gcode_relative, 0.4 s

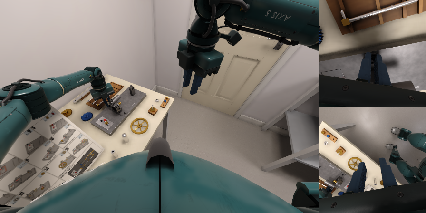R 396 -93 343, -1 0 -100, -88 -47 1, 28. L 589 307 40, -5 -5 -100, 57 -82 1, 8. Base. Head 0 50. Camera 107 0 592, 64 0 -77, 0 -100 0

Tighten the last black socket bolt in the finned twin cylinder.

T2 G91 G1 X0.6 Y-0.8 Z0.0 A-0.1 B-0.2 C-12.8 S0.0
